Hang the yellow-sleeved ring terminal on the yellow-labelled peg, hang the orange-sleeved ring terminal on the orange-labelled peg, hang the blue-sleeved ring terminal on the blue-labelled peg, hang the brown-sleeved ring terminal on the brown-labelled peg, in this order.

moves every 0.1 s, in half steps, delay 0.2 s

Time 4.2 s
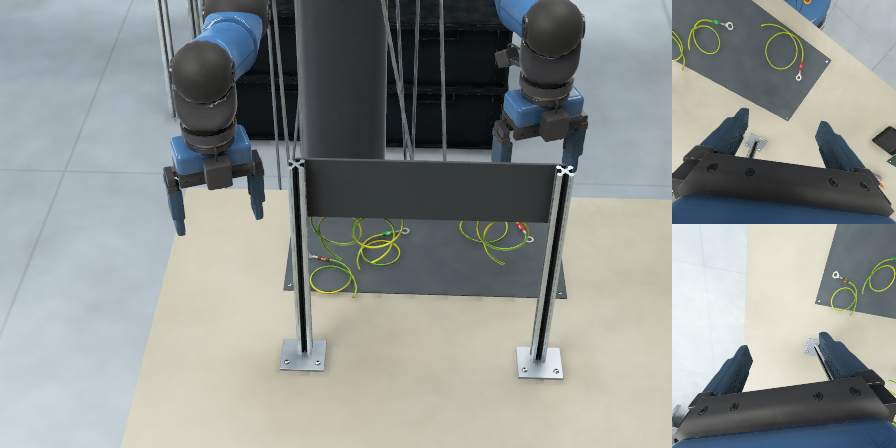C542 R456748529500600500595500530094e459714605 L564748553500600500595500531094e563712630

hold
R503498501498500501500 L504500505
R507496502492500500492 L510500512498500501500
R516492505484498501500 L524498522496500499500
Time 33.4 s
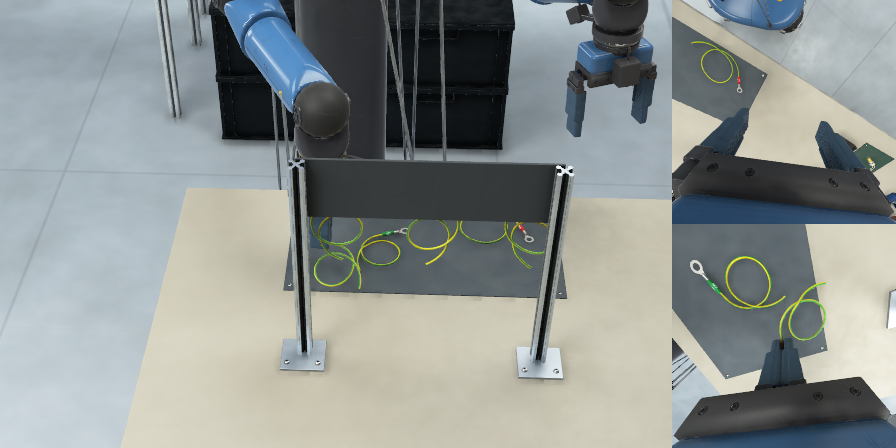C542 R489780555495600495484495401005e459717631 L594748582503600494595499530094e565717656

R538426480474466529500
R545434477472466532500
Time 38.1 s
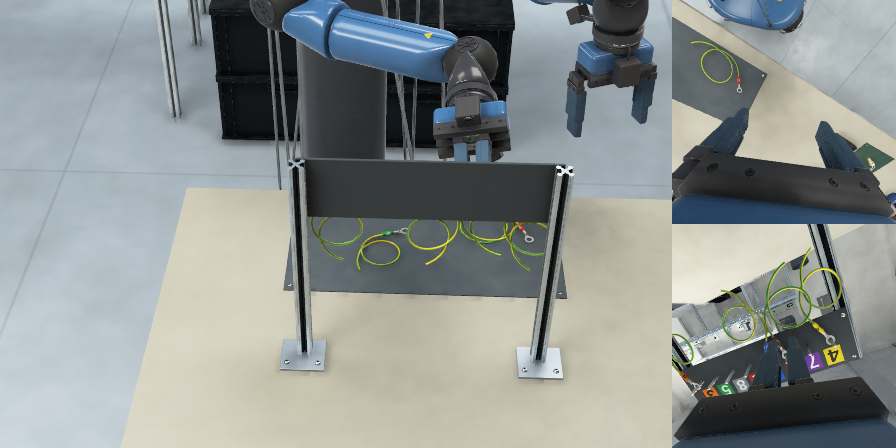C542 R539728518495517402597480491015e474716620 L594748582503600494595499530094e565717656

R503498562
R502500546500500500540
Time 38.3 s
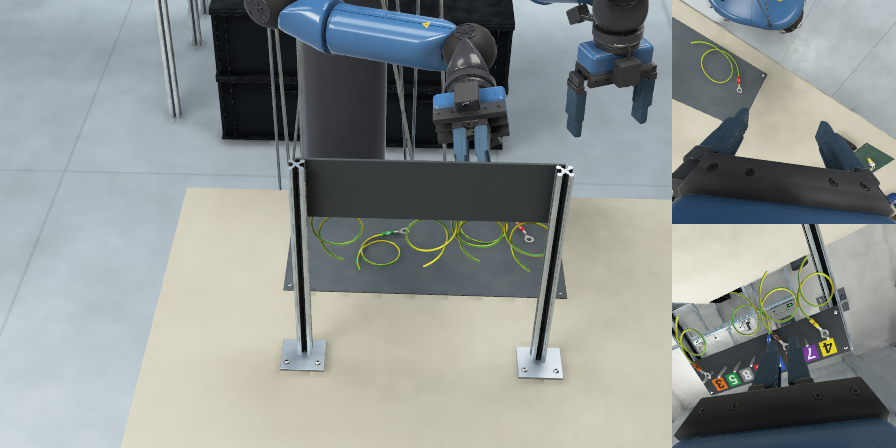C542 R539727528495518402598480491015e472716623 L594748582503600494595499530094e565717656

R503500529500500500530
R500500515
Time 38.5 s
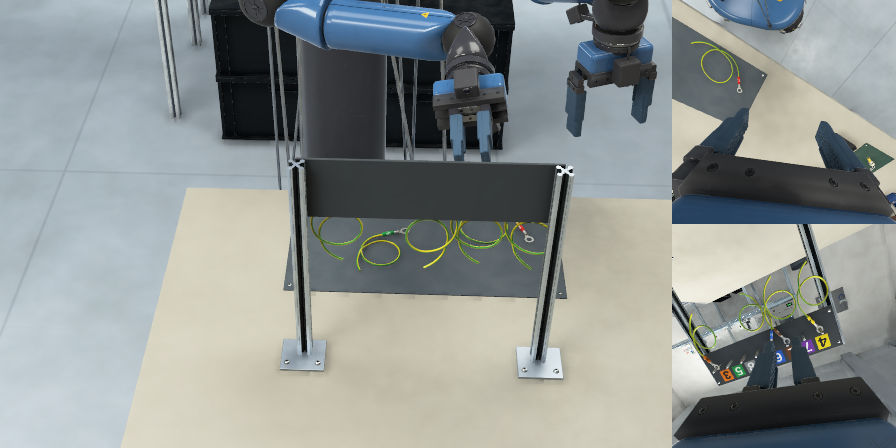C542 R540727535495517402598480492030e469717625 L594748582503600494595499530094e565717656

R500500506
hold
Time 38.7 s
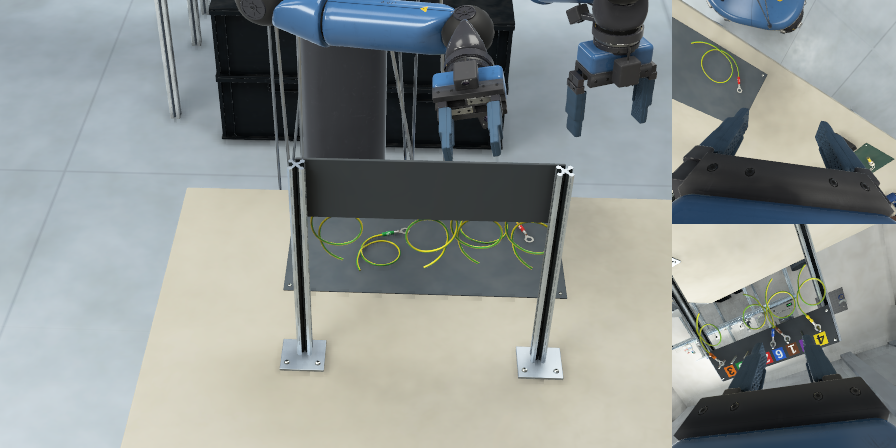C542 R540727538495517402598480492052e468717626 L594748582503600494595499530094e565717656

hold
hold
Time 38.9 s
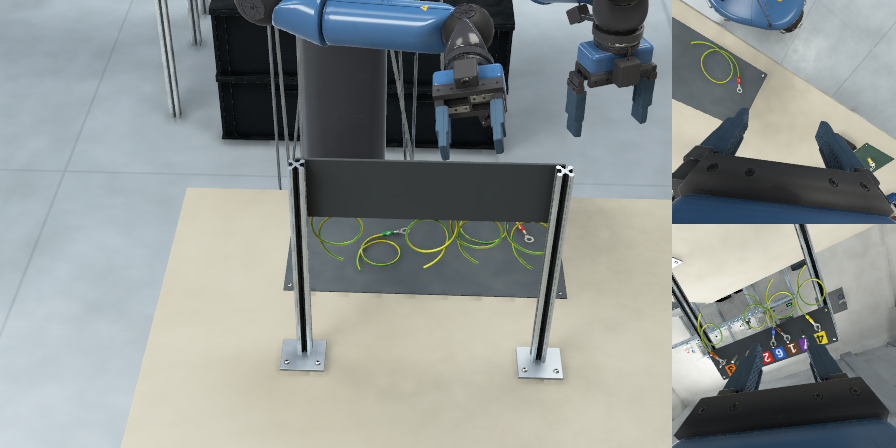C542 R540727539495517402598480492060e468717626 L594748582503600494595499530094e565717656

hold
hold
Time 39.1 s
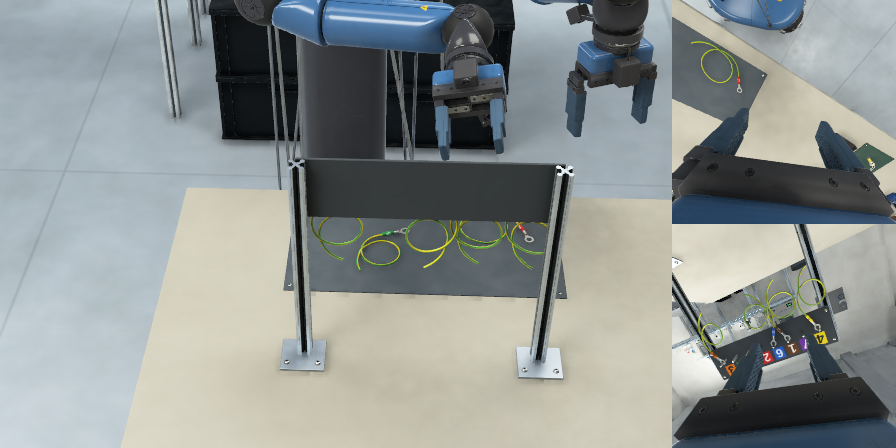C542 R540727539495517402598480492060e468717626 L594748582503600494595499530094e565717656

hold
hold
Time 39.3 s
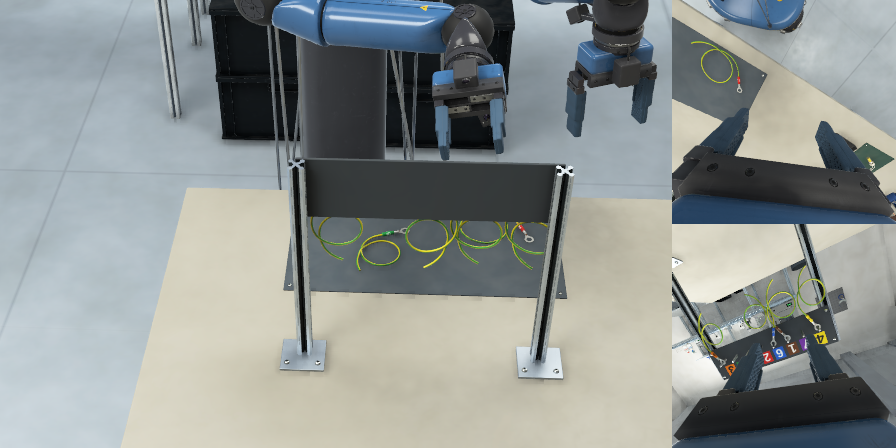C542 R540727539495517402598480492060e468717626 L594748582503600494595499530094e565717656

hold
hold
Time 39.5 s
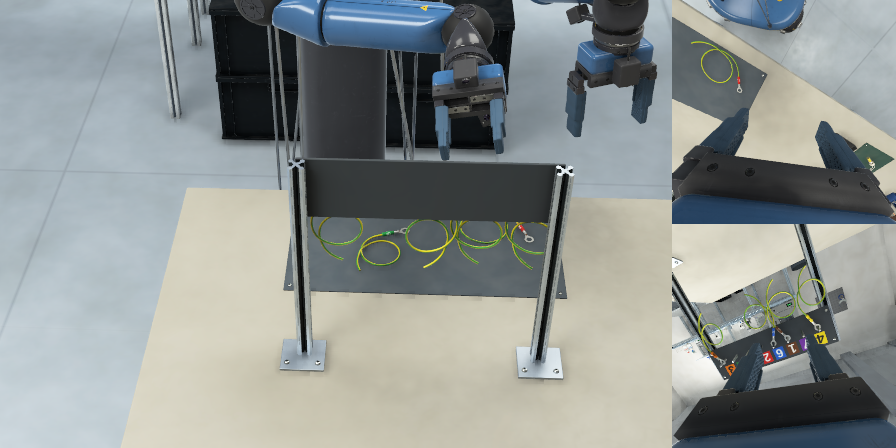C542 R540727539495517402598480492060e468717626 L594748582503600494595499530094e565717656

hold
hold
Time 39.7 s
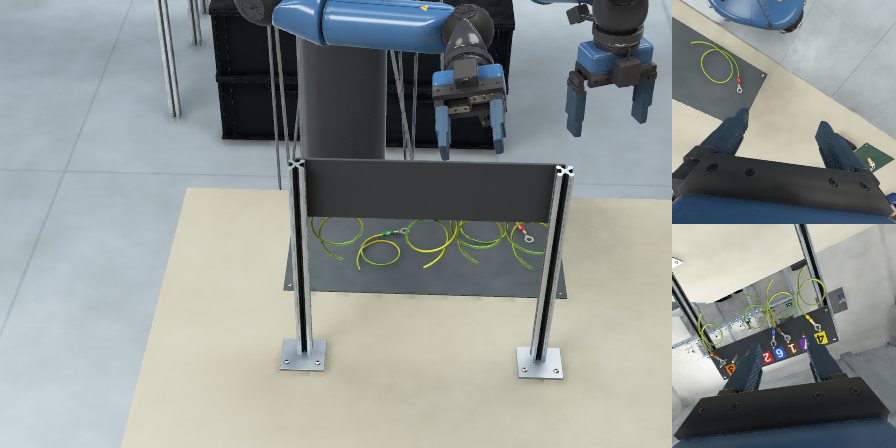C542 R540727539495517402598480492060e468717626 L594748582503600494595499530094e565717656

done
